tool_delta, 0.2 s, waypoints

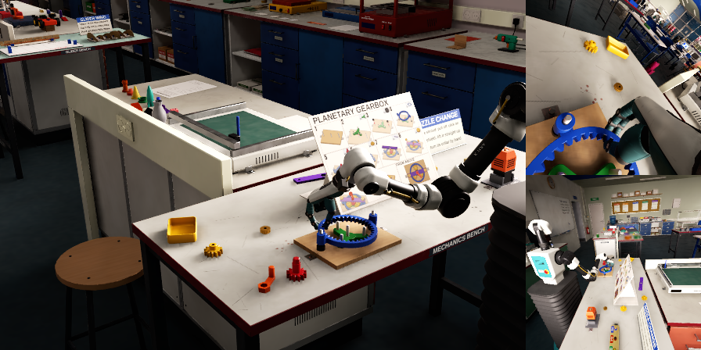R 142 836 1638, 0 100 -1, -93 0 37, 9, tips 14 33 124, 23 56 125, 6 57 125, -10 43 56, -22 42 51. Base. Camera 885, -1 38 92, 100 3 0

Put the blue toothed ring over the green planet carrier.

R500500506500500500491t504529488i497487494m499488494r500499500l500500500 B500500500
